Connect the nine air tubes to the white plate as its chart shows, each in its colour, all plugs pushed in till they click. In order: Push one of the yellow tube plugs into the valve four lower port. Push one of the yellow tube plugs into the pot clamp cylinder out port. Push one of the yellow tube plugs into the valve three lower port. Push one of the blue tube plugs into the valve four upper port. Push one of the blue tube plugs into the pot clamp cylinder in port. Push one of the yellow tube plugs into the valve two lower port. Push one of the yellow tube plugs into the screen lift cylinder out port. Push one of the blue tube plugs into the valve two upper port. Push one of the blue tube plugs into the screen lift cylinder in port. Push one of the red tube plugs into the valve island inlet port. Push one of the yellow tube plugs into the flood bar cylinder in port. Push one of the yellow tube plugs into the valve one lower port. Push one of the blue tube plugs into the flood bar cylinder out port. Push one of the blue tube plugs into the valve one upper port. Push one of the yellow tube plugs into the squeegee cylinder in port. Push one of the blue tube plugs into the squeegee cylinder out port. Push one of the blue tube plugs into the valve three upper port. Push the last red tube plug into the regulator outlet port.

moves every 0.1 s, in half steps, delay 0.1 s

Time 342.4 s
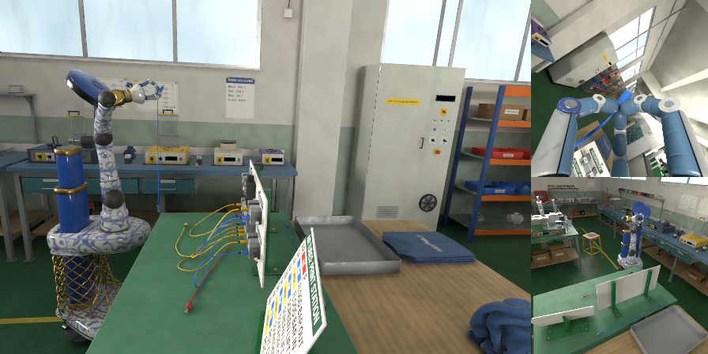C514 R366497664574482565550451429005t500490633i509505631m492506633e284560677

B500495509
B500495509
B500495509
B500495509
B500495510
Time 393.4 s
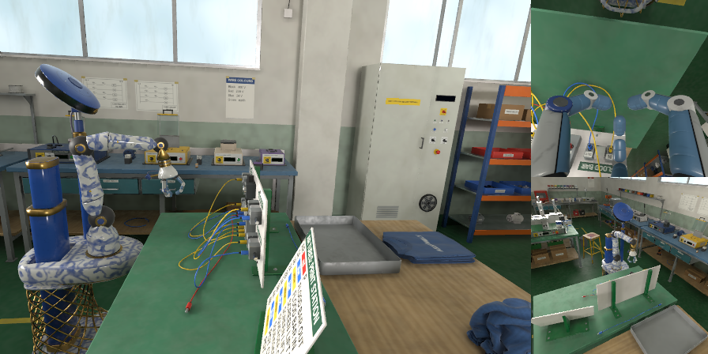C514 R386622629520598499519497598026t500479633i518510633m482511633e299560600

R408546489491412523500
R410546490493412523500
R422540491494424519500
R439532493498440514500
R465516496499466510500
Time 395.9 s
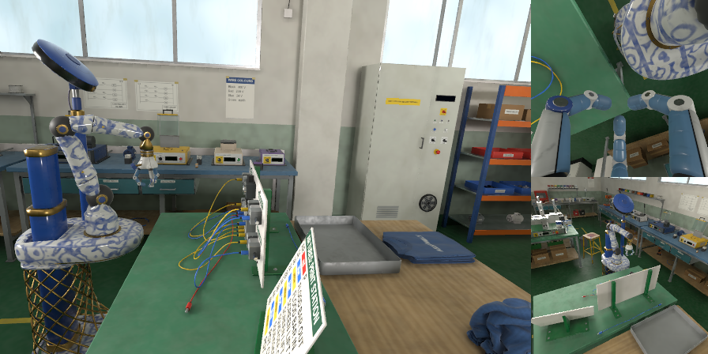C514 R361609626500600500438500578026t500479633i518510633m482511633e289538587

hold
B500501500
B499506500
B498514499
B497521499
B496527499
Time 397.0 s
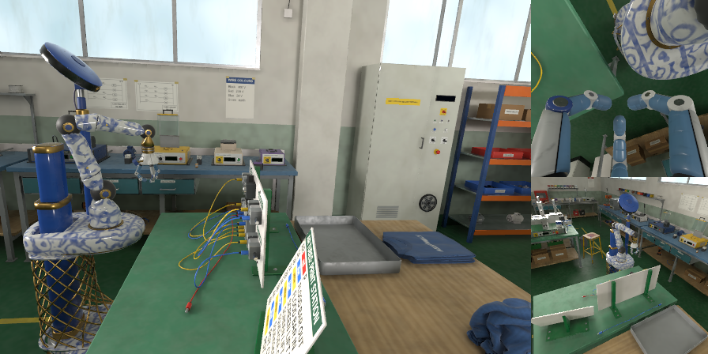C514 R354609648500600500438500579026t500479633i518510633m482511633e283539607

B493547498
B494545498
B494543499
B494541499
B495536499
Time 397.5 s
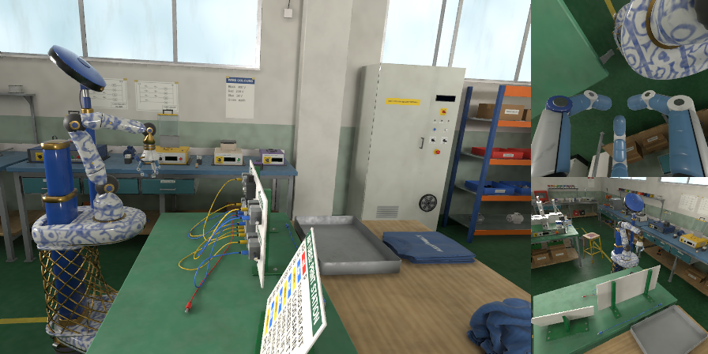C514 R348609671500600500439500579026t500479633i518510633m482511633e276539631

B496531499
B497524499
B497518499
B498510499
hold
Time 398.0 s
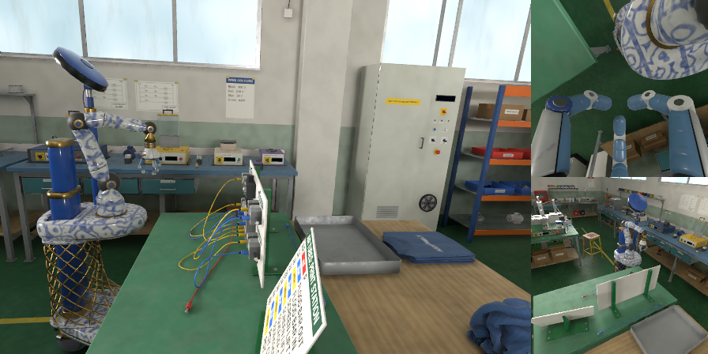C514 R344609684500600500439500579026t500479633i518510633m482511633e272539646

B500503495
B501506489
B501510482
B500513475
B500517467
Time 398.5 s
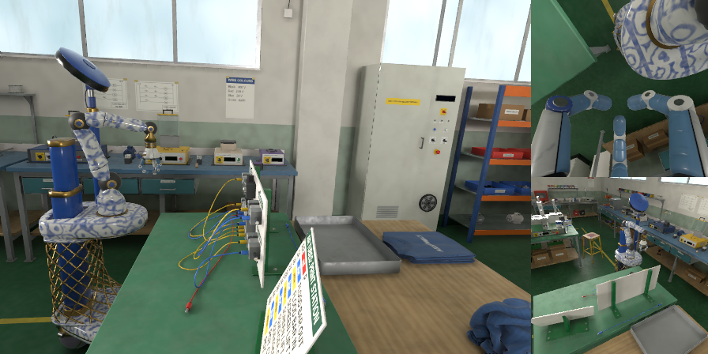C514 R345609685500600500442500582026t500479633i518510633m482511633e271539649

B501521462
B501524455
B501527450
B501530444
B501533439
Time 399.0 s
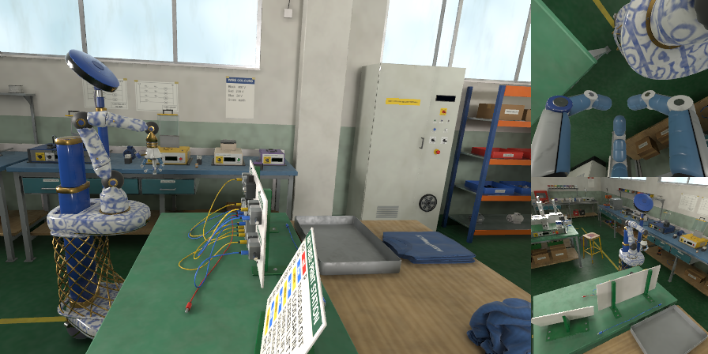C514 R346609687500600500456500590026t500479633i518510633m482511633e269539662

B502536433
B502539429
B502541426
B503542422
B503543419
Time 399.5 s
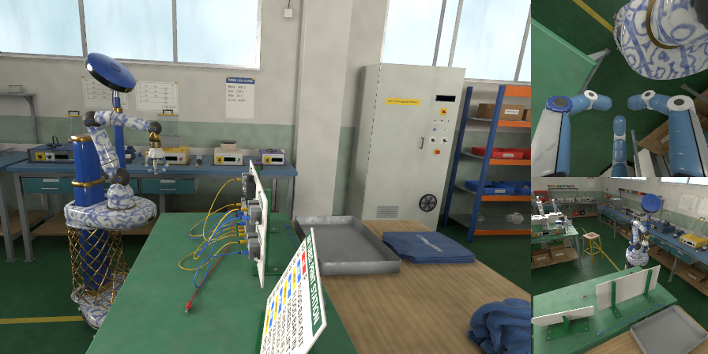C514 R350609689500600500481500598026t500479633i518510633m482511633e268539685

B503545417
B503546416
B503547415
B503547413
B504547413
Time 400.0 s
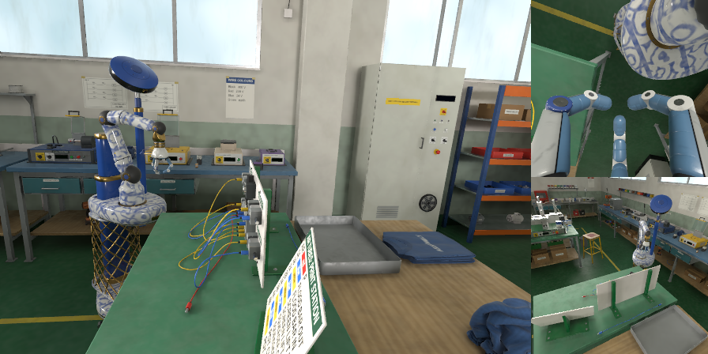C514 R355609690500600500512500599026t500479633i518510633m482511633e276539711

B504547413
B503546415
B503545417
B503544419
B502542423
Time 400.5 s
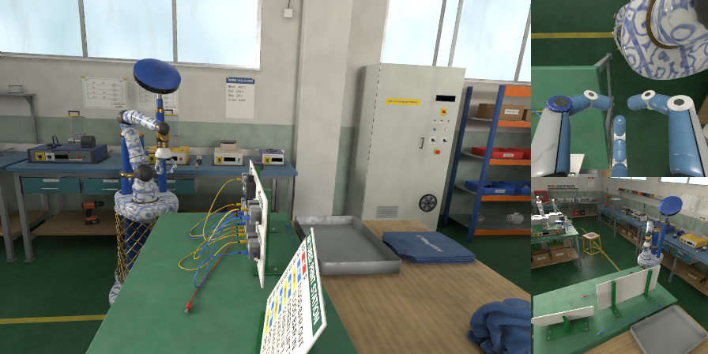C514 R361609690500600500542500591026t500479633i518510633m482511633e292539734

B502541425
B502539429
B502536433
B502533439
B502531443
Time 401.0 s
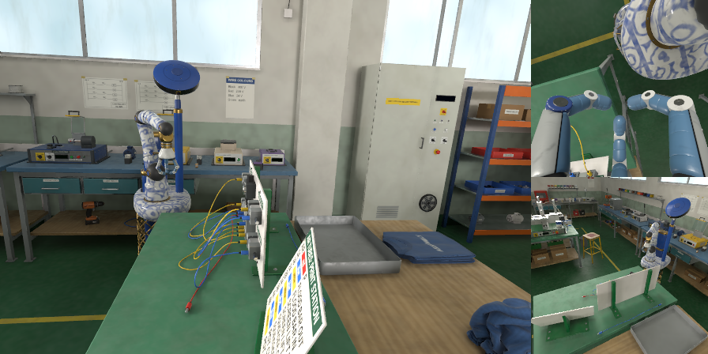C514 R365609688500600500564500577026t500479633i518510633m482511633e311539749

B501528449
B501524456
B501521461
B500518467
B500514473
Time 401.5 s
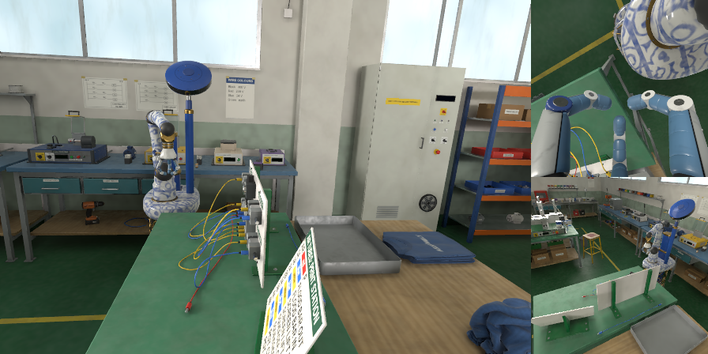C514 R368609686500600500577500564026t500479633i518510633m482511633e325539756

B500510481
B500507488
hold
B500503499
B500505500
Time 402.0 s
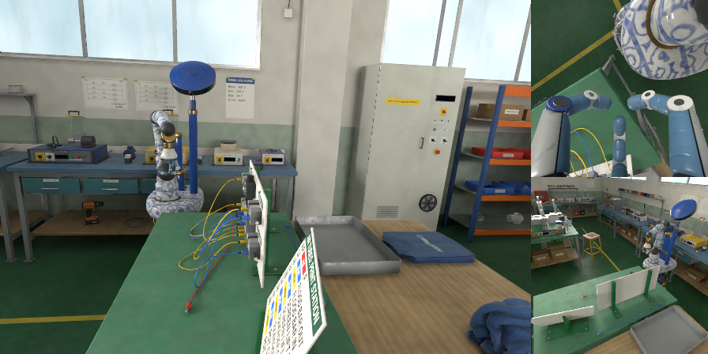C514 R368609686500600500580500560026t500479633i518510633m482511633e331539758

B500510500
B501514500
B501518500
B501523500
B501528500
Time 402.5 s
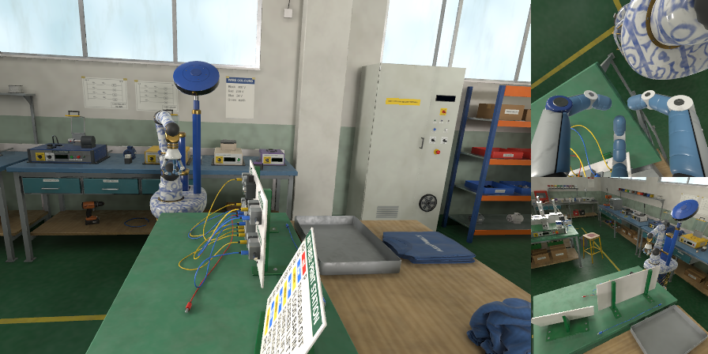C514 R375609686500600500580500560026t500479633i518510633m482511633e337539759

B501531500
B501535500
B501538499
B501542499
B502545500
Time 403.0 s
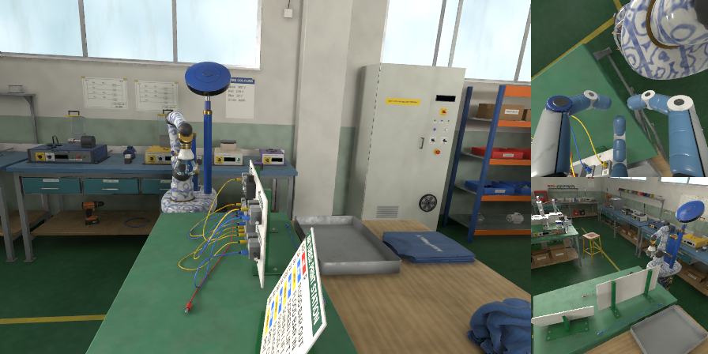C514 R394609688500600500580500560026t500479633i518510633m482511633e354539760

B502547500
B502550499
B501552499
B501553499
B502555499
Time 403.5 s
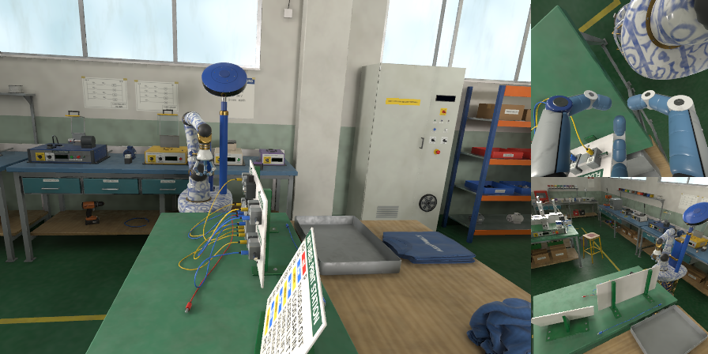C514 R419609690500600500580500560026t500479633i518510633m482511633e380539763

B502556500
B502556500
B502557499
B502558499
B502557499
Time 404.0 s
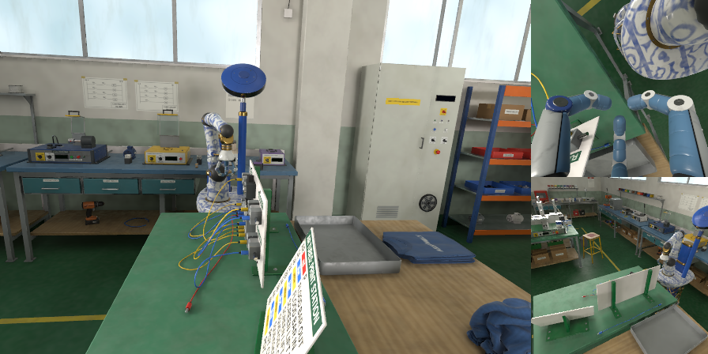C514 R450609693500600500580500560026t500479633i518510633m482511633e410539765

B502555500
B502555500
B502553499
B501551499
B501549500
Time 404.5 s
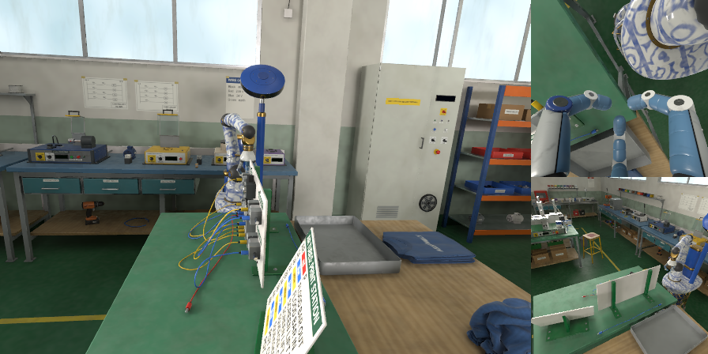C514 R479609695500600500580500560026t500479633i518510633m482511633e439539768

B502547500
B502544499
B501540499
B501537500
B501534500
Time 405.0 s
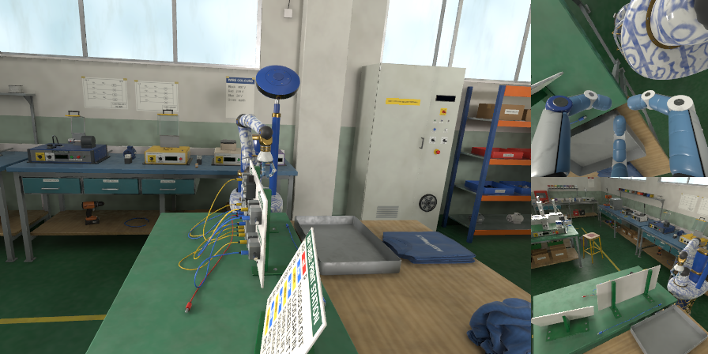C514 R502609697500600500580500560026t500479633i518510633m482511633e463539770

B501530500
B501527499
B501522499
B501518500
B500513500
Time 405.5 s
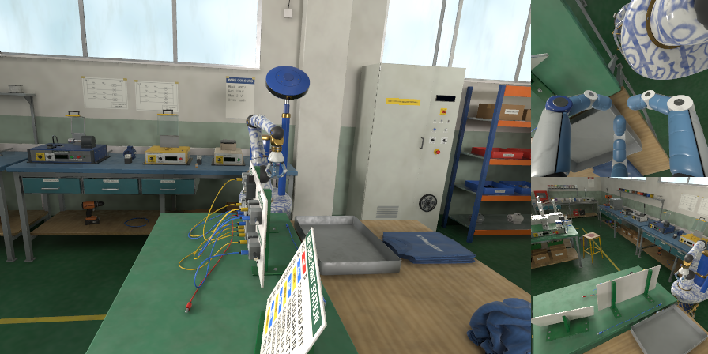C514 R516609698500600500580500559026t500479633i518510633m482511633e479539771

B500509500
hold
hold
hold
hold
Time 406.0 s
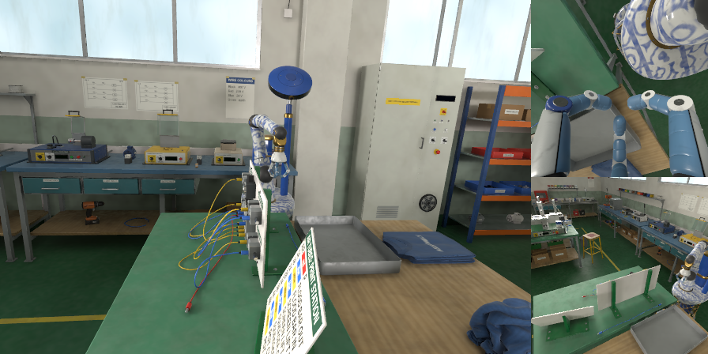C514 R519609699500600500580500559026t500479633i518510633m482511633e483539771

hold
hold
R505516475506500501500
R510532447512500503500
R516548416520500502500
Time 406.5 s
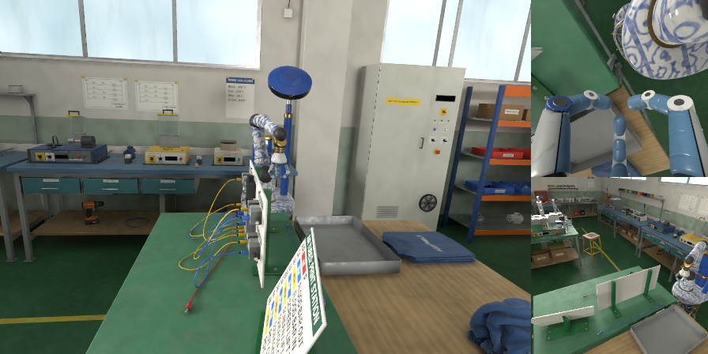C514 R520611695500600503580499559026t500479633i518510633m482511633e484537769

R519558401522500501500
R522564391525498503500
R523564387527498505500
R523562387529500505500
R523562385529500503500
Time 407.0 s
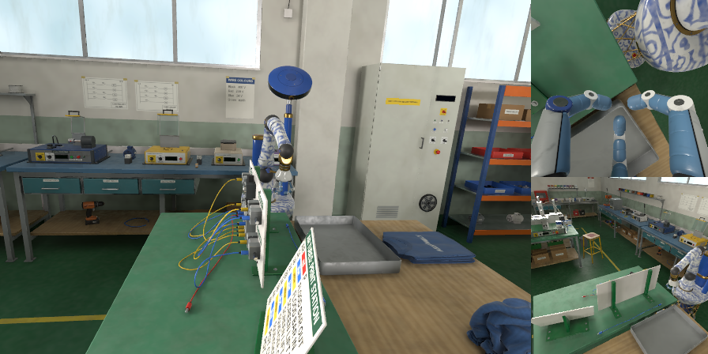C514 R525625672497597524580488559026t500479633i518510633m482511633e508536731

R523562387527500503500
R522560391527500503500
R522562395524500501500
R519566403522500501500
R512560428516500500500
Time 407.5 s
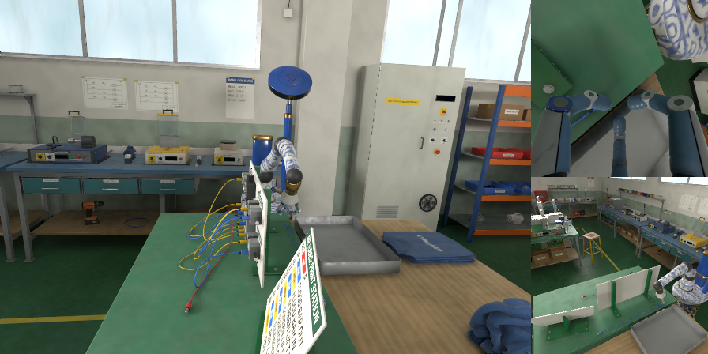C514 R531642640493586551581475553026t500479633i518510633m482511633e523562689

R507548455510500499500
R503528475504500500500
R502516486
R501506494
hold
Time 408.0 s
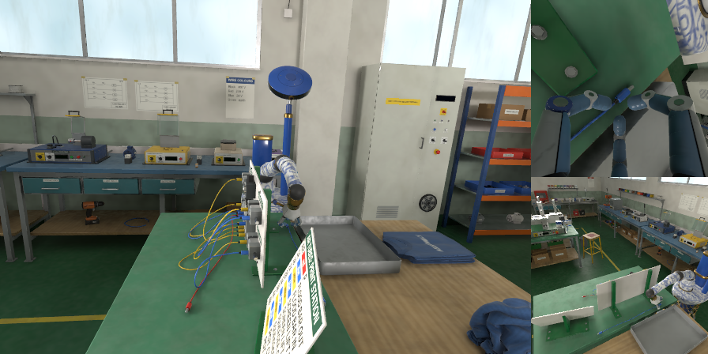C514 R532652631492582557581472552026t500479633i518510633m482511633e523584674

hold
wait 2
R501514512
R503530524t500501500i499500500m501499500
R503532522
R501526510
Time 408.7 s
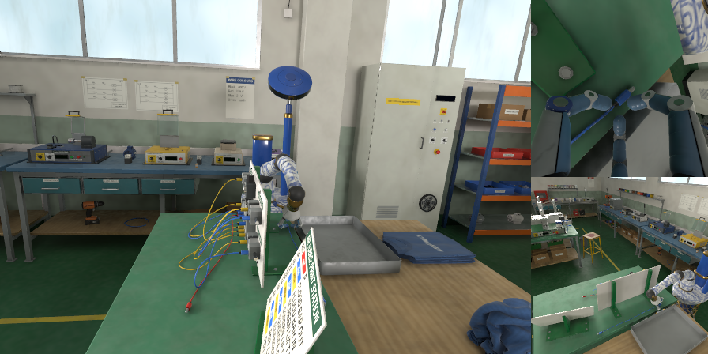C514 R533655634493582557581471552026t500479633i518510633m482511633e524582676

R500514502
R500508502
R500508502502500500500
hold
Rt500499501m499499500
Rt500502501i497498500m502498500
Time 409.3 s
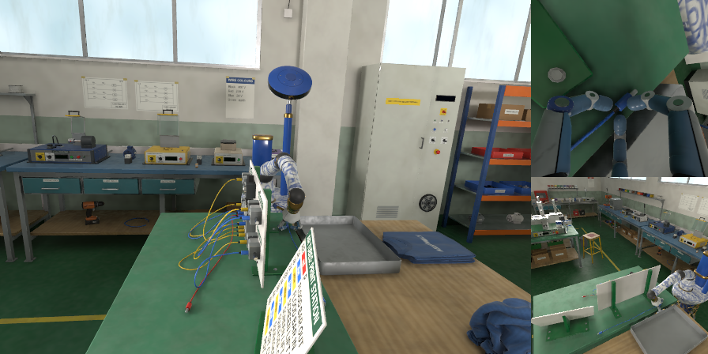C514 R533658635492583556581472552024t500481632i518510633m483511632e524581676

Rt500504500i495497500m504497500
Rt500505500
Rt500505500i495497500m504497500
R500506502t500504500i499500499m503497500
Rt500504500m504497500
Rt500504500m504497500
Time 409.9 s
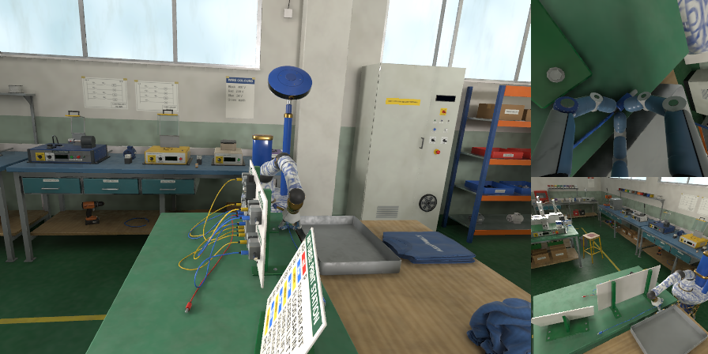C514 R533658635493582556581472552013t500487632i514508633m488508632e524582676

Rt500499500i500500501m504497500
Rt500501499i498498499m501498498
Rt500502497i495497497m503497496
Rt500503498
hold
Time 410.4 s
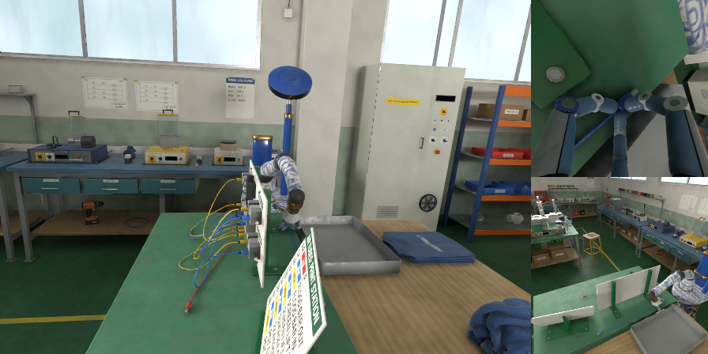C514 R533658635493582557581472552010t500488632i514508631m491506632e524582676

Ri497498499m503497498
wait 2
R499482508500504500500i498499500
R496460521496512500500
R491436545492526501500t500502499i497499500m503497498e494412555
R488426568490540503500i499500500m502498498e489388578
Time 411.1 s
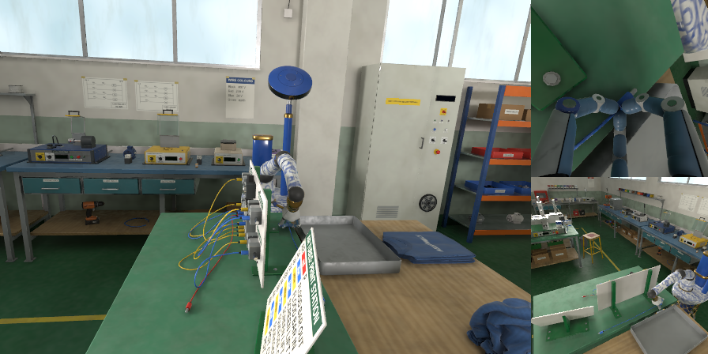C514 R533654637495583556583472549007t500489631i511506630m491506632e523577678

R487418580490548503500m503498498e479384593
R487416582492548501500i499499500
R487416582494550501500
R489414578496550500500
R488408572498552500500
